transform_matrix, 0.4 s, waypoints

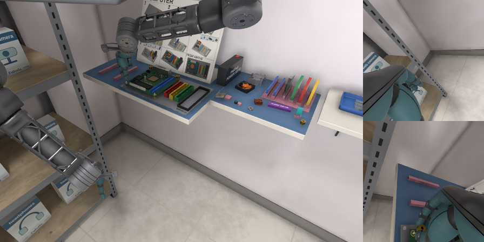R 392 79 932, 0 0 -100, 84 55 -1, 6, tips 15 35 124, 23 56 125, 6 57 125, -11 43 55. L 75 112 632, -1 0 -100, -88 -48 1, 96, tips 15 12 123, 21 -106 124, 4 -106 125, -13 -107 122. Camera -371 -267 1364, 76 11 -64, 15 -99 0
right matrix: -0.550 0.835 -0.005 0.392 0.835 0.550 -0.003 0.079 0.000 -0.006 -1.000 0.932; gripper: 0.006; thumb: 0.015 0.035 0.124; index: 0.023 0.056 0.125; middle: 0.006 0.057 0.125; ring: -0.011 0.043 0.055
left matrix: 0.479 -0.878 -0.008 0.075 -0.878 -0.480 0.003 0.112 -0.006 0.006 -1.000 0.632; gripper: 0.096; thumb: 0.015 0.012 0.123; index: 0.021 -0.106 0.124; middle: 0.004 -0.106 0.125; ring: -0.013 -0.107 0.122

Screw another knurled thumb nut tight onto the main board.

right matrix: -0.549 0.836 -0.002 0.392 0.836 0.549 0.000 0.081 0.002 -0.002 -1.000 0.928; gripper: 0.000; thumb: 0.017 0.050 0.119; index: 0.022 0.049 0.122; middle: 0.006 0.049 0.121
left matrix: 0.479 -0.878 -0.008 0.075 -0.878 -0.479 0.002 0.111 -0.005 0.007 -1.000 0.632
